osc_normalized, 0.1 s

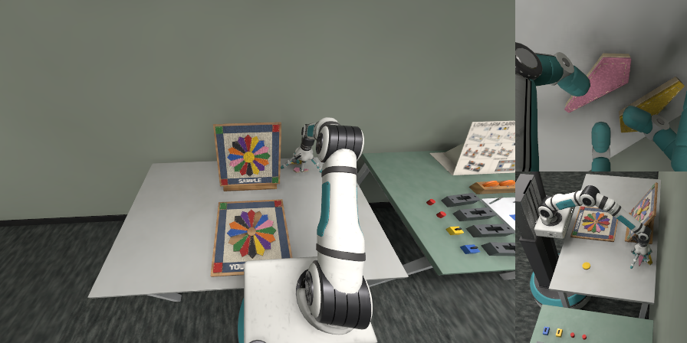R 709 -116 39, 0 0 -100, 98 -20 0, 41, tips 0 -28 132, 111 -36 131, 16 23 132, -17 23 133, -113 -36 129. Base. Camera 21 182 798, 66 -4 -75, -5 -100 0

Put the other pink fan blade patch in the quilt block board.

[0.005, 0.000, -0.044, 0.000, 0.000, 0.000, 0.48, 0.000, 0.000, 0.000, 0.000, 0.000, 0.000, 0.000, 0.000, 0.000, 0.000, 0.000, 0.000, 0.000, 0.000, 0.000, 0.000, 0.000, 0.000]
